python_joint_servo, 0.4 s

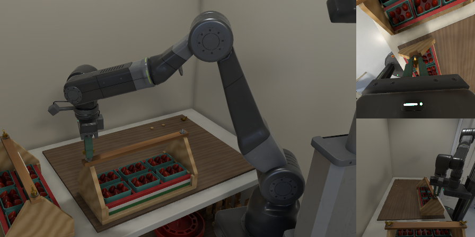R joints -69 37 71 0 71 -22, 317 489 221, 0 0 -100, 100 2 0, 14. Torso joints 455. Base. Camera -676 552 834, 85 -29 -45, -29 -95 5
arm.servo_j([-1.203, 0.652, 1.243, 0.004, 1.245, -0.391])
arm.gripper.move(0.014)
torso.move(0.455)
base.move(0.000, 0.000, 0.000)

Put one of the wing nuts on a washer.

arm.servo_j([-1.203, 0.658, 1.248, 0.004, 1.234, -0.391])
arm.gripper.move(0.008)
